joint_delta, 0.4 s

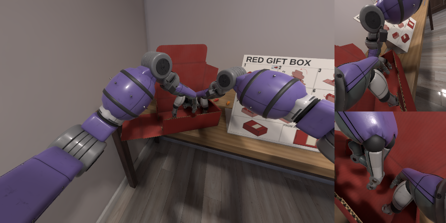R joints 119 28 -78 67 78 -58 5, 704 -89 17, 0 0 -100, 83 55 0, 33, tips 15 13 125, 15 80 125, 6 43 74, -10 40 66. L joints 101 12 -40 82 58 -88 -10, 616 -20 68, 4 1 -100, -53 85 -1, 50, tips 13 -3 125, 15 -92 125, 6 -44 74, -10 -40 66. Torso joints 269. Base. Head 6 34. Camera 213 9 349, 82 8 -56, 10 -100 0

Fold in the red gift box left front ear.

R492503496504494509503501t502499500i500499500m500500500r500500500 L576503503427584475424501t502501499i500500500m500500500r500500500 B500500500
